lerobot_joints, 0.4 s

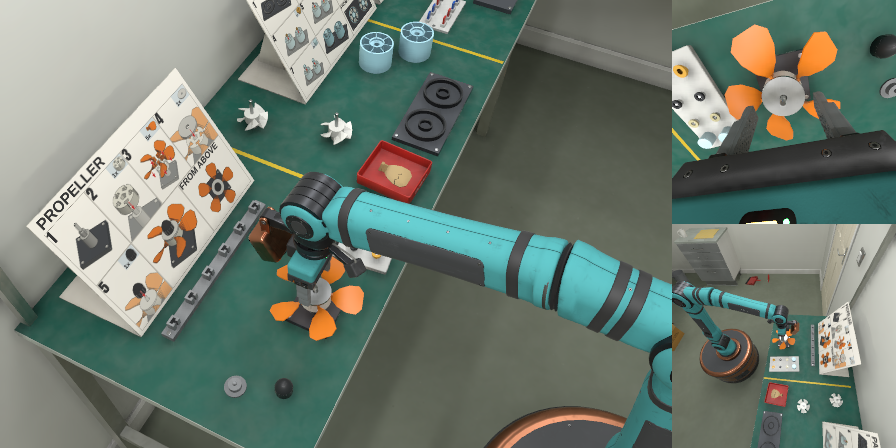R joints 0 5 100 0 75 -4, 701 1 911, 0 0 -100, -7 100 0, 70. Camera 395 512 1920, 27 -52 -81, -87 -49 2
{"j1.pos": -0.1, "j2.pos": 4.6, "j3.pos": 99.6, "j4.pos": 0.0, "j5.pos": 75.3, "j6.pos": -4.1, "grip.pos": 64}

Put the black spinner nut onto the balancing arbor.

{"j1.pos": -2.7, "j2.pos": 4.0, "j3.pos": 98.5, "j4.pos": 0.0, "j5.pos": 77.2, "j6.pos": -12.5, "grip.pos": 58}
